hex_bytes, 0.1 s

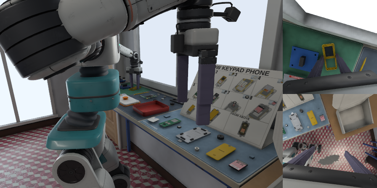R 107 154 415, 0 100 0, 8 0 -100, 128. L -66 391 1551, 0 100 0, 83 0 -55, 49. Base. Camera 1187, -1 28 96, 100 3 0

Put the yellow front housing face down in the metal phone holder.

8008008008008008000007E582676D800800800A2D800800800
